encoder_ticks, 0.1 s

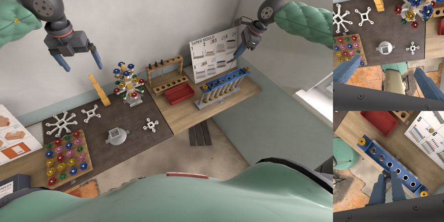R joints 72 72 -76 110 91 -78 -38, 706 -433 373, 7 20 -98, 96 -26 1, 12. L joints 75 60 -67 130 -90 102 -111, 588 251 471, 0 0 -100, 0 -100 0, 110. Torso joints 947. Base. Camera 132 -9 841, 52 -6 -85, -12 -99 0
2872,2873,1179,3303,3083,1156,1612,12,2896,2730,1282,3529,1021,3206,781,110,947,0,0,2048

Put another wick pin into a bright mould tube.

2871,2870,1169,3301,3077,1167,1613,0,2896,2730,1282,3527,1021,3206,780,110,947,0,0,2048
